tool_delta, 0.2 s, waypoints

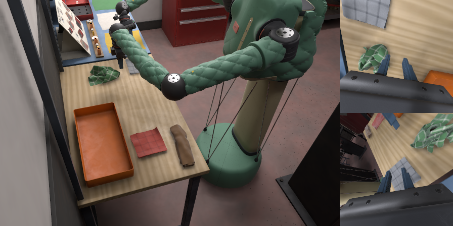R -196 1008 1571, 23 64 -73, -91 41 7, 28. L -226 1027 1363, 0 100 1, 31 1 -95, 34. Base. Camera 2011, 4 72 70, 100 -5 0

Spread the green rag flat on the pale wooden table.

R513478520505513471500 L418494510495497500500 B500500500
